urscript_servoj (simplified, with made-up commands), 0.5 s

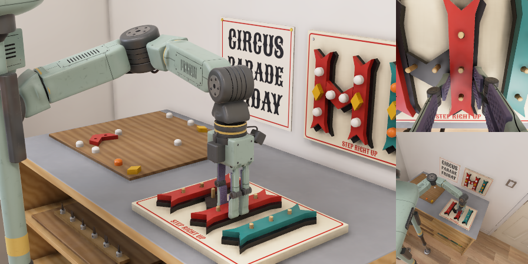R joints 33 106 93 96 75 86 -101, 304 -524 49, 0 0 -100, -46 -89 0, 38. Torso joints 616. Base. Camera -750 -964 556, 86 42 -30, 43 -90 -1
servoj([0.5786, 1.8477, 1.6197, 1.6686, 1.3009, 1.5000, -1.7544])
rq_move(174)
set_torso([0.616])
set_base([0.000, 0.000, 0.0000])

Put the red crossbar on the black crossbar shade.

servoj([0.5760, 1.8548, 1.6120, 1.6674, 1.2939, 1.5066, -1.7523])
rq_move(146)
